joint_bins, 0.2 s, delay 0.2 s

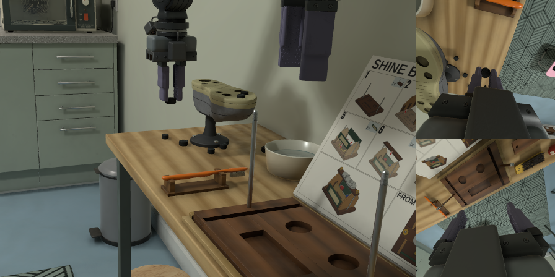R joints -20 6 -15 122 3 -101 13, 299 -179 291, 0 0 -100, 0 -100 0, 94. L joints -42 20 0 111 -36 -64 -25, 154 288 155, 0 0 -100, -95 -32 0, 21. Torso joints 744. Base. Camera 137 -757 367, 9 96 -28, 100 -8 4

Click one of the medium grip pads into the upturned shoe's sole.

128 128 128 128 128 128 128 255 154 102 159 118 88 110 144 0 128 128 128 128
